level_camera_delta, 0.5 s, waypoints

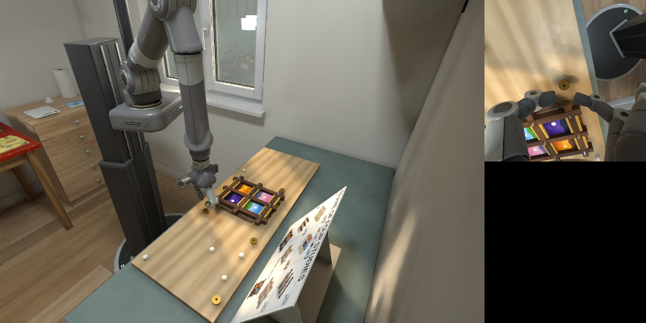R -141 655 732, 0 100 0, -60 0 80, 29, tips 0 -27 158, 30 124 157, 0 25 160, -30 125 157. Base. Camera 729, 0 54 84, 100 -1 0

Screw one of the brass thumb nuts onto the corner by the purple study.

R501544500500500500501t500500500m500500500r500501500 B500500500
